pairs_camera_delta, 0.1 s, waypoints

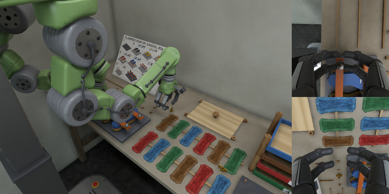R 103 41 938, 1 81 59, -67 44 -59, 30, tips 18 -23 131, 18 23 131, -18 23 131, -18 -23 131. L -263 26 1023, -24 63 74, 67 -45 60, 8, tips 18 13 129, 18 -11 128, -18 -15 130, -18 16 130. Base. Camera 709, -1 -81 -59

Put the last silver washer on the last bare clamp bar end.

R: position x=+0 y=+0 z=+0 grip=-1 thumb thumb_x=+0 thumb_y=+0 thumb_z=+0 index index_x=+0 index_y=+0 index_z=+0 middle middle_x=+0 middle_y=+0 middle_z=+0 ring ring_x=+0 ring_y=+0 ring_z=+0 | L: position x=+2 y=+5 z=+0 rotation rx=-0.1 ry=+0.6 rz=+0.3 grip=-1 thumb thumb_x=+0 thumb_y=+0 thumb_z=+0 index index_x=+0 index_y=-1 index_z=+0 middle middle_x=+0 middle_y=+5 middle_z=-2 ring ring_x=+0 ring_y=-6 ring_z=-2 | base forward=+0 left=+0 turn_left=+0.0
